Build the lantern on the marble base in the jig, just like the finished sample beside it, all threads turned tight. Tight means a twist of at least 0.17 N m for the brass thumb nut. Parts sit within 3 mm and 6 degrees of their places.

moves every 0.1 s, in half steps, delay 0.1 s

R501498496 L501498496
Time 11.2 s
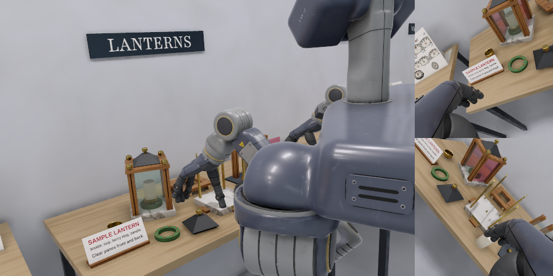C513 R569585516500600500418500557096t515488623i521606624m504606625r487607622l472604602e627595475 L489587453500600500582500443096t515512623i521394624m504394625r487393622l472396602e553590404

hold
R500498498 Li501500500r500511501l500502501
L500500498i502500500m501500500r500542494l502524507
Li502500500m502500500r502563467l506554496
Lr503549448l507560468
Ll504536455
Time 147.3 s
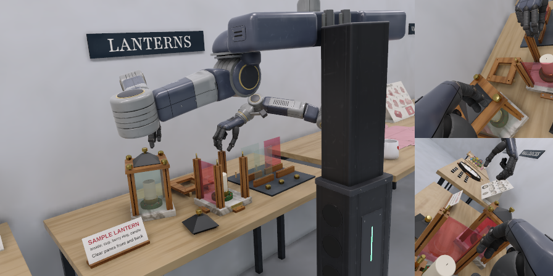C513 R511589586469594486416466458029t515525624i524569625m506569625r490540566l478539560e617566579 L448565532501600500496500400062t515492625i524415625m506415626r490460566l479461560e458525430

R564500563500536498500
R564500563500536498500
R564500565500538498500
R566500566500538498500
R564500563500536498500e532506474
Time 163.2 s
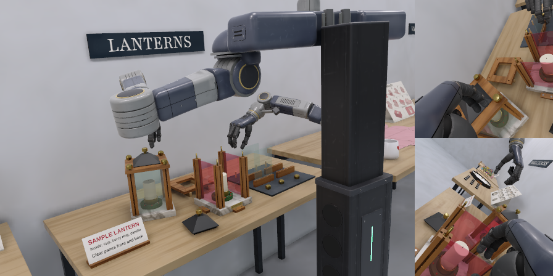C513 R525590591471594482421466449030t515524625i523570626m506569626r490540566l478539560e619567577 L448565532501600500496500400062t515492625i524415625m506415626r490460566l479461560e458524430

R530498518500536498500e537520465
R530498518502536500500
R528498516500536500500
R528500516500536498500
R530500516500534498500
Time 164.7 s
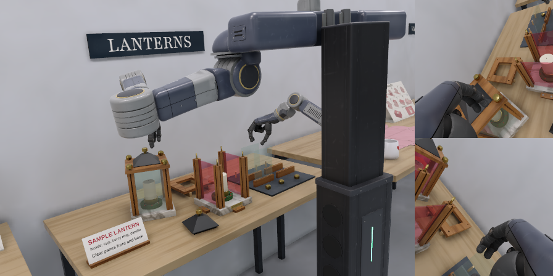C513 R547591608473595514415469543030t515524625i523570626m506569626r490540566l478539560e625585538 L448565532501600500496500400062t515492625i524415625m506415626r490460566l479461560e458524431

R528506518500534498500
R526510516498532500500
R522514513498528500500
R519516511500522498500
R511510506500512498500
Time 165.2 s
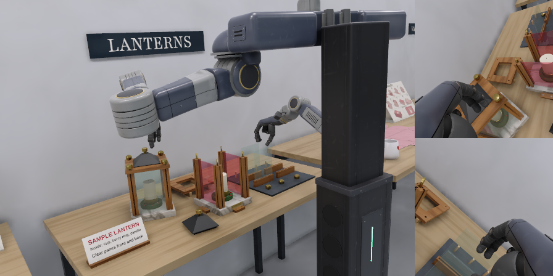C513 R554594613479596520432471567030t515524625i523570626m506569626r490540566l478539560e614587526 L448565532501600500496500400062t515492625i524415625m506415626r490460566l479461560e458524431

hold
hold
hold
R503520496
R501542496
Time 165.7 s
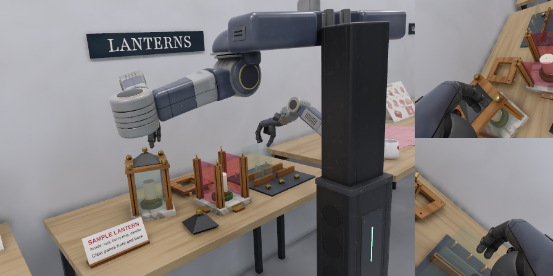C513 R554595614480596521434471569030t515524625i523570626m506569626r490540566l478539560e612587524 L448565532501600500496500400062t515492625i524415625m506415626r490460566l479461560e458524431

R501548496
R502542498
R504534499e469494478
R504526499
hold
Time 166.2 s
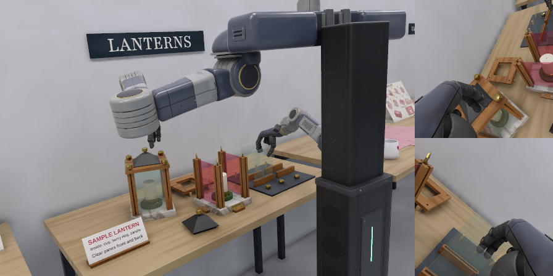C513 R554606613480596521434471569030t515524625i523570626m506569626r490540566l478539560e601586515 L448565532501600500496500400062t515492625i524415625m506415626r490460566l479461560e458524431

R502502498
hold
hold
Rt500507500i498497500m498496500
Rt502517496
Rt502518495i499497500m498496500
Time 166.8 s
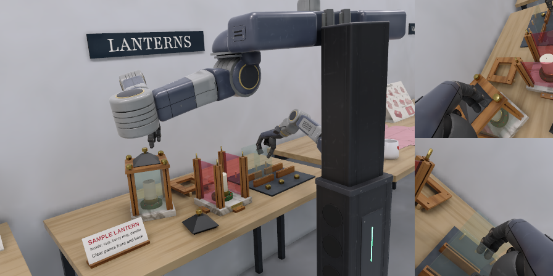C513 R554607613480596521434471569024t515528625i522568626m505567626r490540566l478539560e600586514 L448565532501600500496500400062t515492625i524415625m506415626r490460566l479461560e458524431

Rt503517494i499496500m500495500
Rt503516492i500496500
Rt503516492i500495500
Rt503515490
Rt502515490i499494499m499497499
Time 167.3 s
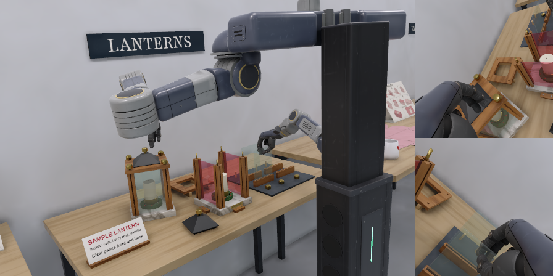C513 R554607613480596521434471569000t519552616i522564626m504563626r490540566l478539560e600586514 L448565532501600500496500400062t515492625i524415625m506415626r490460566l479461560e458524431

Rt502514490i499492498m499495497
Rt501512492i499492498m499493497
Rm500493497
Rt502511492m501493497
R502496498m502493497
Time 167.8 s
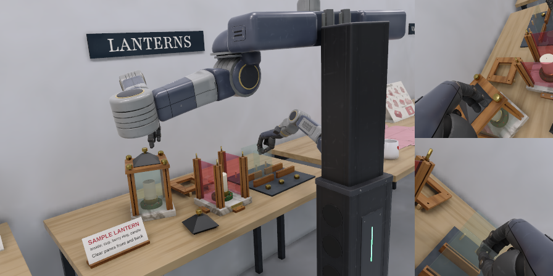C513 R554607613480596521434471569000t519555614i521565627m503564626r490540566l478539560e600586514 L448565532501600500496500400062t515492625i524415625m506415626r490460566l479461560e458524431

R502486500
R502472500
R504458499
R504444499500500502500
R501430496
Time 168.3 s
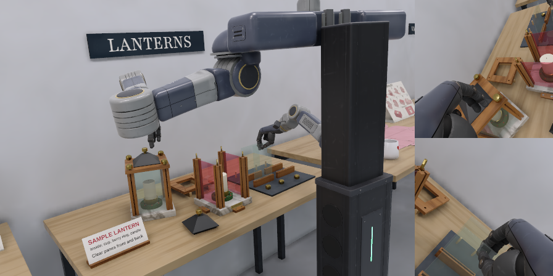C513 R554601613480596521434471569000t520555614i521565627m504564626r490540566l478539560e603587517 L448565532501600500496500400062t515492625i524415625m506415626r490460566l479461560e458524431

R497420494
R491418493
R485420490
R478426487500498502500
R468432483e529470595
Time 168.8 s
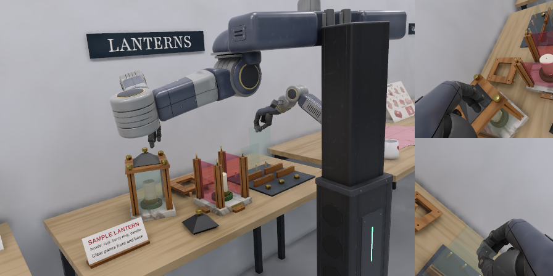C513 R551579611480596521433471569000t520555614i521566627m504562625r490540566l478539560e624585539 L448565532501600500496500400062t515492625i524415625m506415626r490460566l479461560e458524431

R459434478502498500500e511466596
R453436475502496500500e493464594
R447442473502496502500e478464586
R442448470502496502500e465464578
R434454467502496502500e452462572
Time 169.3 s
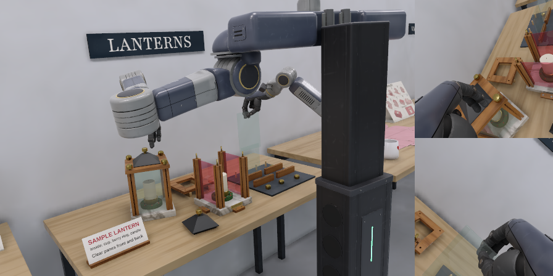C513 R538562605478595522431469566000t520555614i521566627m504562625r490540566l478539560e625576564 L448565532501600500496500400062t515492625i524415625m506415626r490460566l479461560e458524431

R426458464500494502500e438460566
R421462461502494502500e430460557
R417466458502494502500e423460546
R415470456502494502500e420460535
R417474456502494502500e420462525
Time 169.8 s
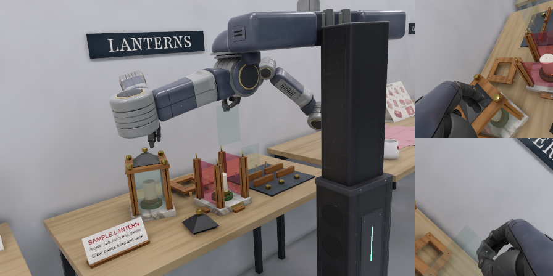C513 R515552595476595521428468562000t520555614i521566627m504562625r490540566l478539560e607564581 L448565532501600500496500400062t515492625i524415625m506415626r490460566l479461560e458524431

R425484461502494502500e432470513
R438494467502494502500
R457504476
R474510486502498502500
R487520492
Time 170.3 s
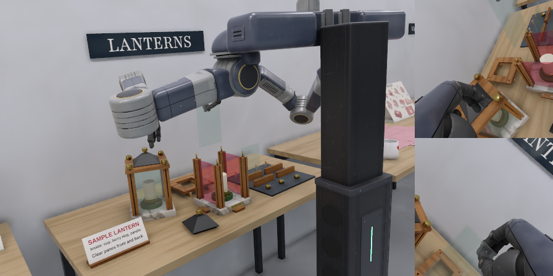C513 R497550586474594522426467558000t520555614i521566627m504562625r490540566l478539560e590557584 L448565532501600500496500400062t515492625i524415625m506415626r490460566l479461560e458524430

R497528495
R501532496
R504532499
R504520499
R504506501
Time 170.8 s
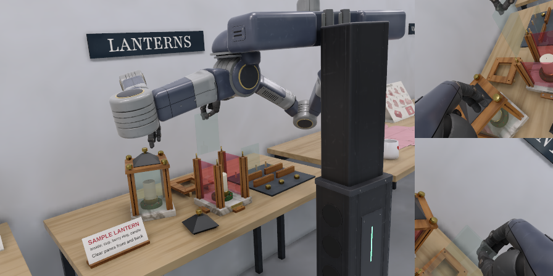C513 R496559585474594522426466558000t520555614i521566627m504562625r490540566l478539560e591562581 L448565532501600500496500400062t515492625i524415625m506415626r490460566l479461560e458524431

hold
hold
R502498498498498500500
R500498498498496498500
R502498498
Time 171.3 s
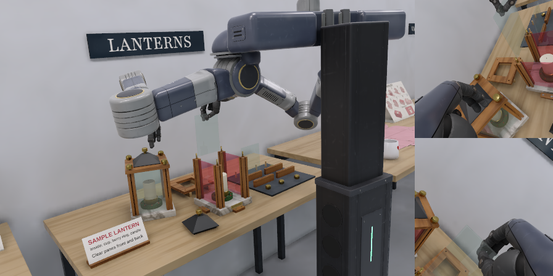C513 R496559585474594521425467558000t520555614i521566627m504562625r490540566l478539560e592562581 L448565532501600500496500400062t515492625i524415625m506415626r490460566l479461560e458524431

hold
hold
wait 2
R502502498
R502504498
R504506499
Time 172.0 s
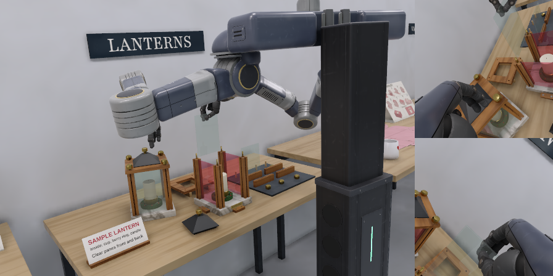C513 R495560585475594521425467557000t520555614i521566627m504562625r490540566l478539560e592562581 L448565532501600500496500400062t515492625i524415625m506415626r490460566l479461560e458524431

R504506499
R504506499
R502508500
R502508500
R504506499e504500503
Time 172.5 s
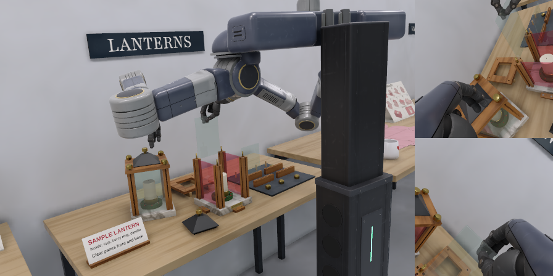C513 R495562585475594521425467557000t520555614i521566627m504562625r490540566l478539560e593563580 L448565532501600500496500400062t515492625i524415625m506415626r490460566l479461560e458524431

R504506499e504500503
R504504499e502500500
hold
hold
R502498498
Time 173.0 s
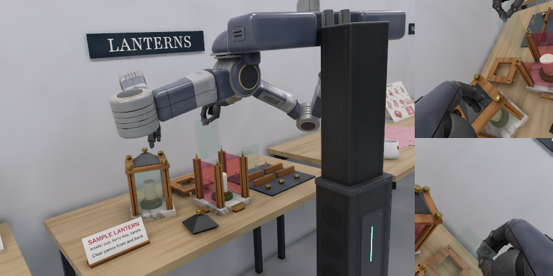C513 R496564585475594521425467557000t520555614i521566627m504562625r490540566l478539560e594564580 L448565532501600500496500400062t515492625i524415625m506415626r490460566l479461560e458524431

hold
R502512498
R504536501
R504558501
R504572499
R504576499e529530468
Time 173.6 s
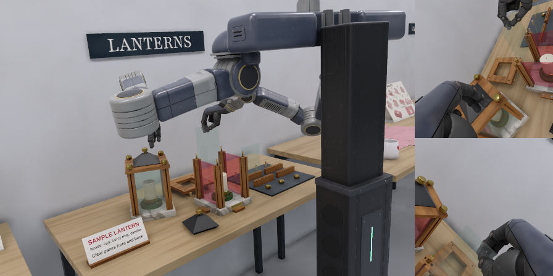C513 R495574585475595521425467557000t520555614i521566627m504562625r490540566l478539560e597568577 L448565532501600500496500400062t515492625i524415625m506415626r490460566l479461560e458524431

R502572498e526524471
R502566498e522522473
R504560499e518520474
R504550499e513516478
R502544500e511512481
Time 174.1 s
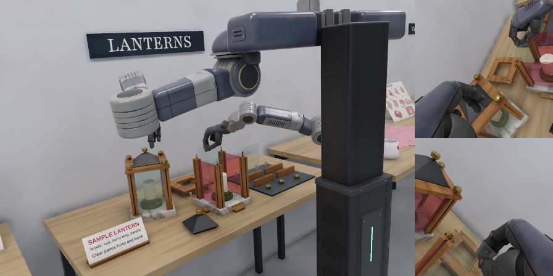C513 R496593585475595521425467557000t520555614i521566627m504562625r490540566l478539560e604575568 L448565532501600500496500400062t515492625i524415625m506415626r490460566l479461560e458524431

R502538500e508510485
R504532499e506508487
R504524499
R504518499
R502512498
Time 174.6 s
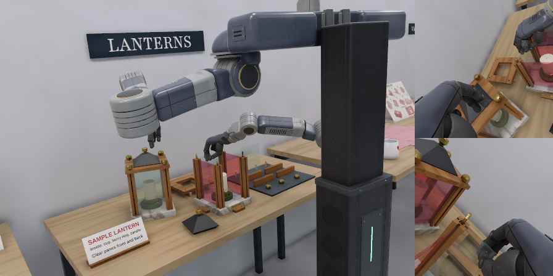C513 R496602585475594521425467557000t520555614i521566627m504562625r490540566l478539560e606578564 L448565532501600500496500400062t515492625i524415625m506415626r490460566l479461560e458524431

hold
R502498498498500500500
hold
hold
R502500500t501506496i500496499m500499500
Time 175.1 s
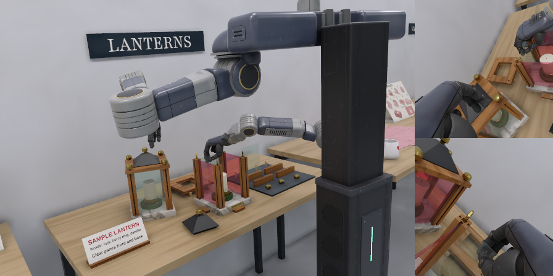C513 R496603585475595520425468557000t520555613i521566627m504562625r490540566l478539560e606578563 L448565532501600500496500400062t515492625i524415625m506415626r490460566l479461560e458524431

Rt500499500i500499500m500499500
Ri500501500m500501500
R504500499t500498501i499503500m500503500
Rt500497501i499504500m500504500
Rt498487505i500505499m500507500
Rt497480508i502502499m501504500
R502496498t496480508i503500499
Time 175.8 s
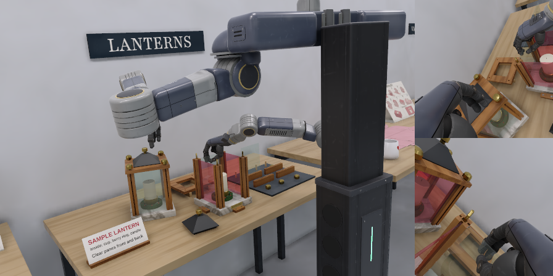C513 R496603585475595520425468557009t519546617i520571626m504569626r490540566l478539560e607578563 L448565532501600500496500400062t515492625i524415625m506415626r490460566l479461560e458524431

R502482498t497485505i503498500m501500500
R502466500t498491503i502498500m501500500
R502452500t499495501
R504444501t499497500
R506452503e491486523
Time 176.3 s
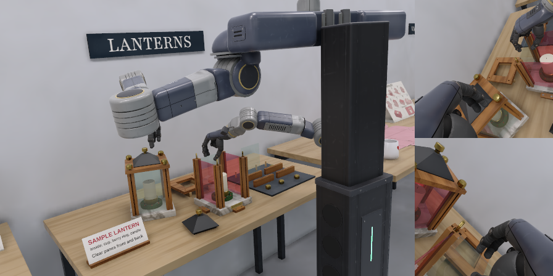C513 R496595585475595520425468557028t515526624i524569626m506569626r490540566l478539560e605577565 L448565532501600500496500400062t515492625i524415625m506415626r490460566l479461560e458524431

R509468505e498488518
R517478510500502500500t500499500e505494511
R522480517
R536482531500504500500
R549484543500506500500
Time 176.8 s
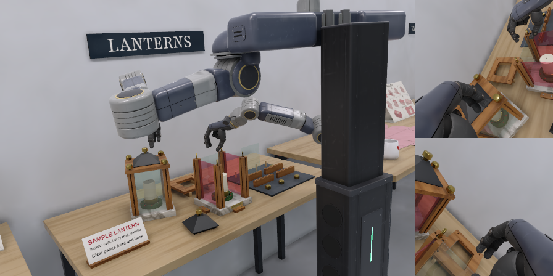C513 R499588589475595520425468558030t515525624i524569626m506569626r490540566l478539560e606575569 L448565532501600500496500400062t515492625i524415625m506415626r490460566l479461560e458524431

R561492555498506500500
R568498562498506500500e552502491
R572504564498506498500e554500489
R574508567500506498500e550500487
R574510567500508500500e549500484
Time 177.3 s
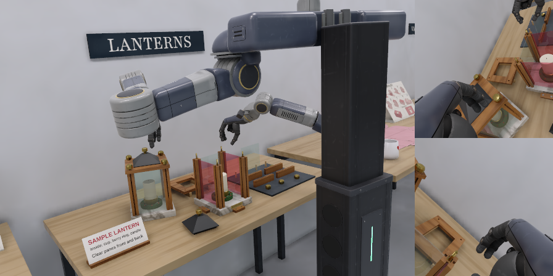C513 R516587605477595520429469563030t515524624i524569626m506569626r490540566l478539560e618576566 L448565532501600500496500400062t515492625i524415625m506415626r490460566l479461560e458524431

R574510565498508500500
R572512562498506498500
R568514562498506498500
R559516555500506500500
R550518545500506500500e525494495
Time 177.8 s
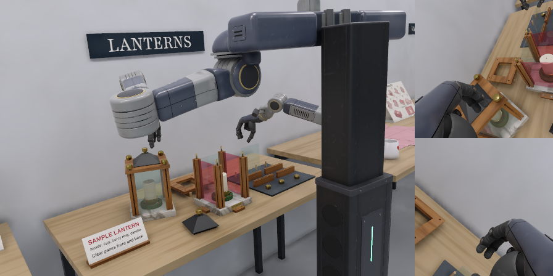C513 R535591623479596521433471568030t515524624i524569626m506569626r490540566l478539560e630575562 L448565532501600500496500400062t515492625i524415625m506415626r490460566l479461560e458524431

R534518529
R522516517
R511510506500502500500
hold
hold
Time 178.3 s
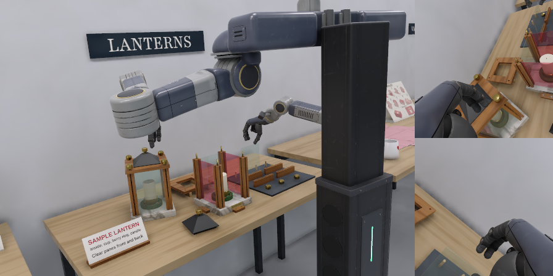C513 R542595629479596521435471570030t515524624i524569626m506569626r490540566l478539560e634575560 L448565532501600500496500400062t515492625i524415625m506415626r490460566l479461560e458524431

hold
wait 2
R500520500500498500500
R500540500
R502544498500498500500
R502540498
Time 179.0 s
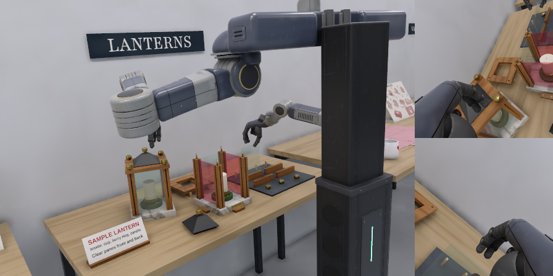C513 R542599629480596521434471569030t515524624i524569626m506569626r490540566l478539560e634576559 L448565532501600500496500400062t515492625i524415625m506415626r490460566l479461560e458524431

R502534498
R502524498
R502512498
hold
hold
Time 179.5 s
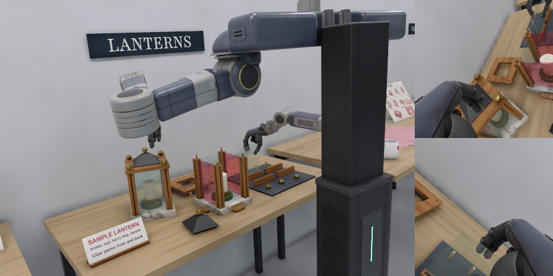C513 R542607629479596521433471569030t515524624i524569626m506569626r490540566l478539560e633578555 L448565532501600500496500400062t515492625i524415625m506415626r490460566l479461560e458524431

hold
Rt500505501i498497500m498496500
Rt502515497m498496501
Rt502518495i498497500m498496500
Rt503517494i499496500m500495500
Rt503516492i499496499m500495499
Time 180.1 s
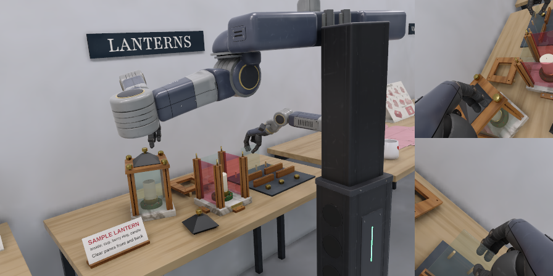C513 R542607629479596521433471569010t517540621i522566626m504565626r490540566l478539560e633578555 L448565532501600500496500400062t515492625i524415625m506415626r490460566l479461560e458524431

Rt503516491i500495499
Rt503515491
Rt503514490i500496500
Rt502514490i499496500m500497499
R502498500t502513490m500495498
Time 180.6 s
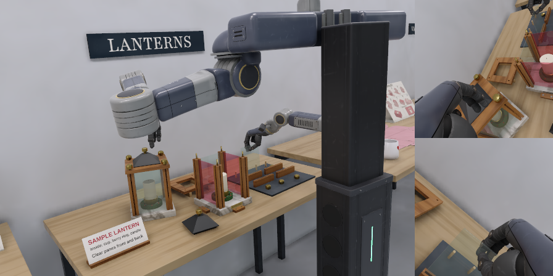C513 R542607629480596521433471569000t520554614i521565626m504563626r490540566l478539560e633578555 L448565532501600500496500400062t515492625i524415625m506415626r490460566l479461560e458524431

Ri499493498m500493497
hold
R502496500
R502484500
R502470500
R500454498e507486521
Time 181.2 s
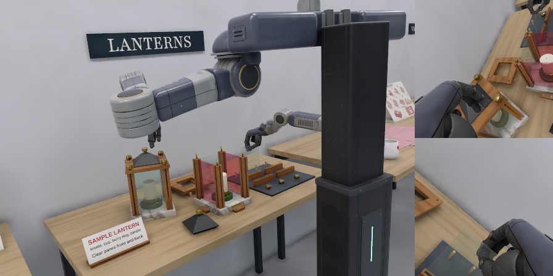C513 R542607629480596521433471569000t520555613i521564626m504563626r490540566l478539560e633578556 L448565532501600500496500400062t515492625i524415625m506415626r490460566l479461560e458524431

R501446494
R501432492
R501422492
R498420486
R493422477e501476538
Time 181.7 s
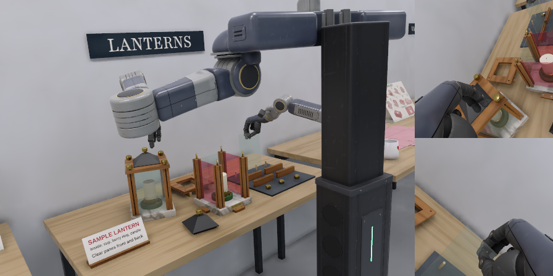C513 R542590628479596521433471569000t520555612i520565626m504561625r490540566l478539560e634574562 L448565532501600500496500400062t515492625i524415625m506415626r490460566l479461560e458524431

R490428468500498500500
R489434462
R486440456502498500500
R483448449502496500500
R480452443
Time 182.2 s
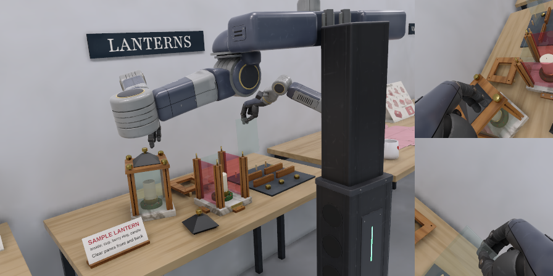C513 R538572619479596521433470568000t520555612i520565626m504561625r490540566l478539560e632569571 L448565532501600500496500400062t515492625i524415625m506415626r490460566l479461560e458524431

R477454434500496502500e478484529
R476458426
R473464420502496500500
R469468415502494500500
R470474413
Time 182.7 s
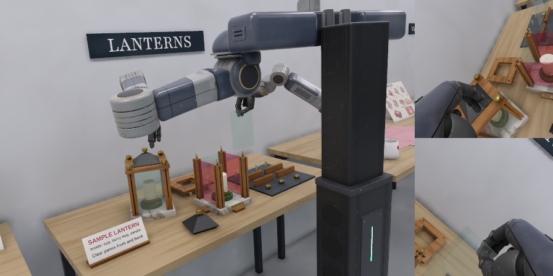C513 R531560601478595521431469565000t520555612i520565626m504561625r490540566l478539560e625565578 L448565532501600500496500400062t515492625i524415625m506415626r490460566l479461560e458524431

R470476409502496502500e436484527
R468476407502494502500e426480526
R466478407500494500500e412478520
R468482407500496500500e404478511
R471488415502496502500e413480502
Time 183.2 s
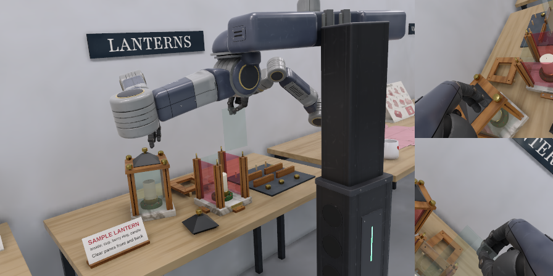C513 R522553576476595521428468561000t520555612i520565626m504561625r490540566l478539560e605561584 L448565532501600500496500400062t515492625i524415625m506415626r490460566l479461560e458524431

R476494428502496502500
R486506454
R497520479500498500500
R503530494
R504532499
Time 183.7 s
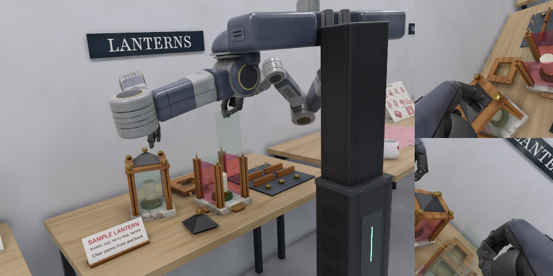C513 R516554560474594522427466559000t520555612i520565626m504561625r490540566l478539560e590559583 L448565532501600500496500400062t515492625i524415625m506415626r490460566l479461560e458524431

R504520499
hold
hold
R502498498
hold
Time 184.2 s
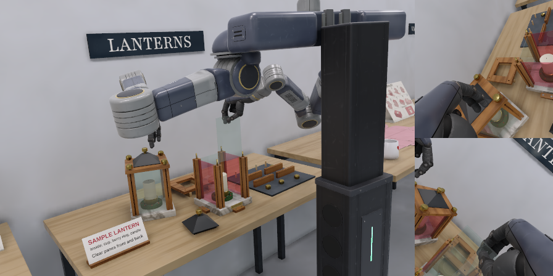C513 R516559560474594521427467559000t520555612i520565626m504561625r490540566l478539560e593562582 L448565532501600500496500400062t515492625i524415625m506415626r490460566l479461560e458524431

R502500500502496500500
R502502498502494500500
hold
hold
hold
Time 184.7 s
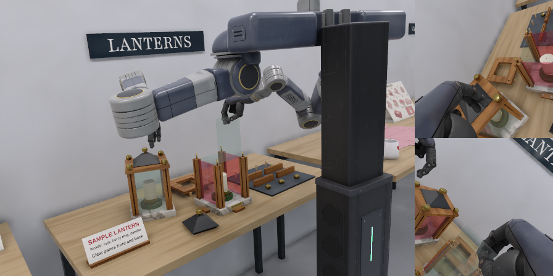C513 R516559560474594521425466557000t520555612i520565626m504561625r490540566l478539560e595562582 L448565532501600500496500400062t515492625i524415625m506415626r490460566l479461560e458524431

R502500500
R502500502
R502502502
R504506501
R504508499
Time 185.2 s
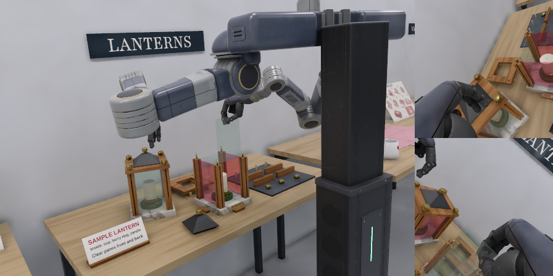C513 R515560560474594521425466557000t520555612i520565626m504561625r490540566l478539560e595562582 L448565532501600500496500400062t515492625i524415625m506415626r490460566l479461560e458524431

R502508498
R502508498
R504508499e508498503
R504506501
R504506501
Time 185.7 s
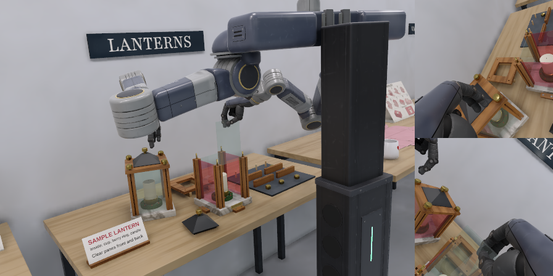C513 R515563560474594522425466557000t520555612i520565626m504561625r490540566l478539560e597563581 L448565532501600500496500400062t515492625i524415625m506415626r490460566l479461560e458524431

R502506498
R502502498
hold
hold
R504524499502500502500
